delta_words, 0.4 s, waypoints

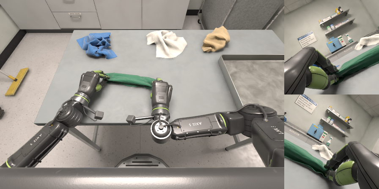R 55 486 352, -2 63 78, 12 -77 63, 0, tips 14 37 125, 24 48 125, 6 48 126, -10 43 56, -22 42 51. L -164 485 388, 31 63 71, -11 77 -63, 0, tips 16 -39 125, 25 -50 126, 6 -48 126, -10 -43 56, -22 -42 51. Base. Head 0 58. Camera 1326, 0 85 53, 100 0 0

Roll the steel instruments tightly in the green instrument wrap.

R up 1 away 1 tipaway 0t502513494i499502499m500501496r500497503l501498503 L left 1 up 1 away 2 tipaway 0t501488494i499499499m500498497r500501502l500500503 B500500500
